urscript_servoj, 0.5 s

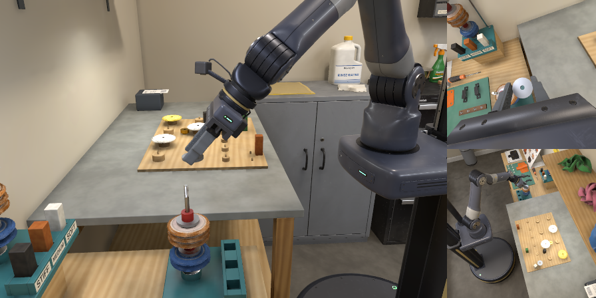R joints -30 40 81 -45 35 -111, 622 226 1056, 64 -9 -76, -12 -99 1, 41. Torso joints 566. Base. Camera 653 862 1302, -14 -92 -36, -99 15 -2
servoj([-0.5290, 0.6901, 1.4075, -0.7809, 0.6026, -1.9331])
rq_move(160)
set_torso([0.566])
set_base([0.000, 0.000, 0.0000])

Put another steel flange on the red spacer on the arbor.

servoj([-0.6132, 0.8125, 1.2135, -0.7165, 0.6647, -1.9882])
rq_move(182)
set_base([0.000, 0.000, -0.0001])
